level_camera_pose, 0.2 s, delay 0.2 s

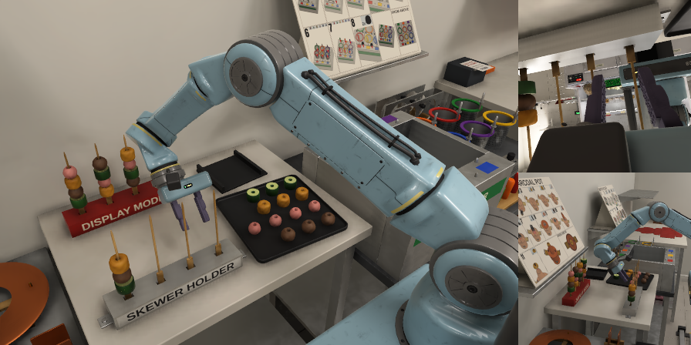R -144 574 642, 37 76 -53, 82 0 57, 35. Base. Camera 669, 0 57 82, 100 0 0
R464643411537576447582500557035 B500500500

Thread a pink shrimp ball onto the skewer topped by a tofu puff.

R483649422538576447582499557035
